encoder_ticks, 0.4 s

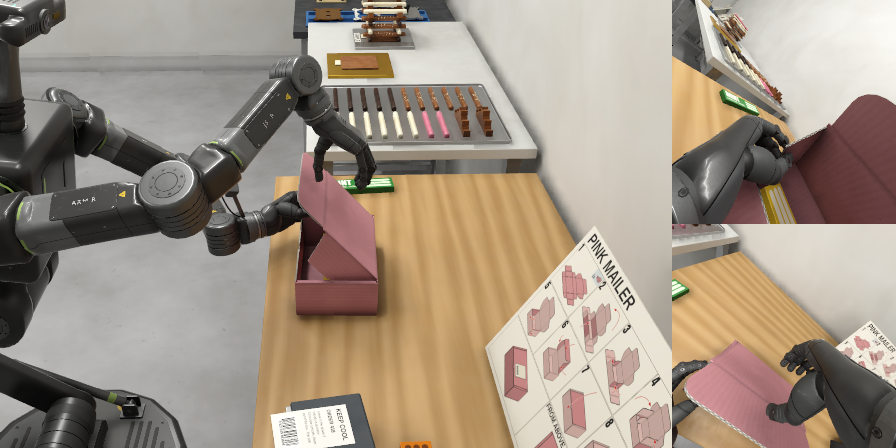R joints 106 4 -67 55 61 -94 43, 641 0 238, -13 -1 -99, 99 5 -13, 60, tips 15 9 125, 21 84 126, 4 84 126, -13 85 121, -27 87 110. L joints 55 22 -72 101 -42 -92 173, 614 104 103, 97 -25 2, -25 -97 -5, 0, tips 20 -48 120, 24 -60 122, 3 -60 120, -12 -75 121, -28 -77 109. Torso joints 197. Base. Camera 592 -1201 896, 3 84 -54, 100 -3 0
3259,2088,1288,2674,2746,984,2541,60,15,9,125,21,84,126,4,84,126,-13,85,121,-27,87,110,2672,2302,1231,3196,1566,1001,4012,0,20,-48,120,24,-60,122,3,-60,120,-12,-75,121,-28,-77,109,197,0,0,2048

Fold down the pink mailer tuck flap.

3213,2149,1278,2856,2743,949,2651,60,15,9,125,21,84,126,4,84,125,-13,85,122,-27,87,110,2671,2302,1232,3195,1574,1003,4010,0,24,-75,100,21,-46,116,5,-47,114,-12,-75,121,-28,-77,109,197,0,0,2048
